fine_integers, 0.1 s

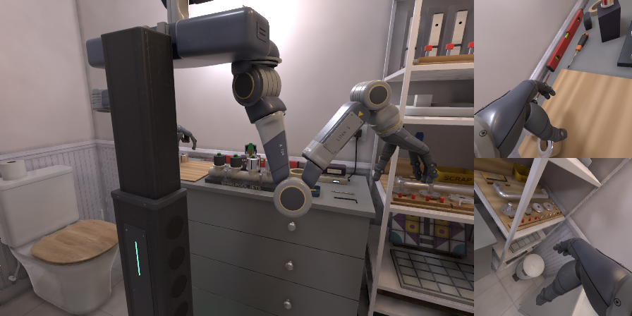R 209 -565 188, 0 1 -100, 50 -87 -1, 96, tips 15 -12 123, 21 106 124, 4 106 125, -13 107 122, -28 104 102. L 503 411 121, 0 -1 -100, -87 49 0, 77, tips 15 -1 124, 24 -92 126, 6 -93 125, -10 -40 66, -21 -39 59. Base. Camera -524 -485 388, 85 47 -24, 48 -88 -1
20908,-56454,18831,-30273,-8126,-8,9600,1495,-1204,12306,2111,10564,12424,395,10633,12532,-1254,10668,12163,-2815,10436,10223,50259,41139,12137,15828,-27079,60,7678,1507,-61,12406,2408,-9229,12563,588,-9250,12509,-979,-4008,6597,-2142,-3865,5929,0,0,0

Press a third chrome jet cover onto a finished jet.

20906,-56452,18841,-30269,-8121,-2,9600,1492,-1201,12307,2112,10562,12425,393,10631,12533,-1256,10666,12164,-2816,10434,10224,51001,45959,10601,16219,-26941,-34,7758,1512,-45,12446,2404,-9248,12561,582,-9304,12590,-984,-4004,6588,-2104,-3869,5881,9,3,2
